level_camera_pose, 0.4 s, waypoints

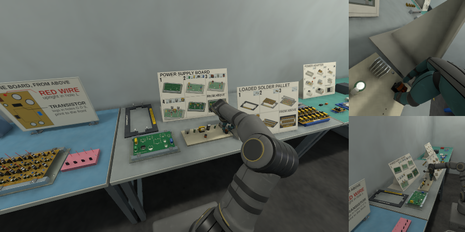R 315 494 525, 0 100 0, 96 0 27, 14, tips 12 20 105, 12 58 105, 6 36 62. Base. Camera 528, 0 60 80, 100 0 0
R579623381500600500596500527014t500500500i500500500m500500500 B500500500

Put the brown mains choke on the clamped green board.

R579623381500600500596500527005t500507500i500494500m500500499
